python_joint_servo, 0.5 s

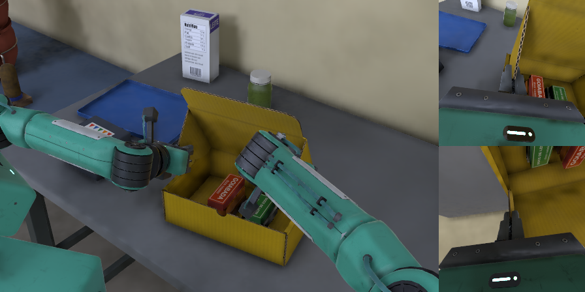R joints 12 122 9 133 81 -60 73, 492 -407 188, 73 -20 -66, 29 96 2, 3. L joints 100 2 -85 109 -145 95 92, 563 -156 154, 90 -20 -39, -20 -98 3, 3. Torso joints 571. Base. Camera -353 -478 838, 79 21 -57, 26 -97 0
right.servo_j([0.207, 2.125, 0.150, 2.329, 1.415, -1.050, 1.272])
right.gripper.move(0.003)
left.servo_j([1.751, 0.040, -1.475, 1.899, -2.537, 1.661, 1.598])
left.gripper.move(0.003)
torso.move(0.571)
base.move(0.000, 0.000, 0.000)

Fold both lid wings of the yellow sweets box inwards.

right.servo_j([0.226, 2.113, 0.135, 2.354, 1.376, -1.052, 1.299])
right.gripper.move(0.000)
left.servo_j([1.768, 0.041, -1.502, 1.910, -2.546, 1.654, 1.628])
left.gripper.move(0.000)
torso.move(0.570)
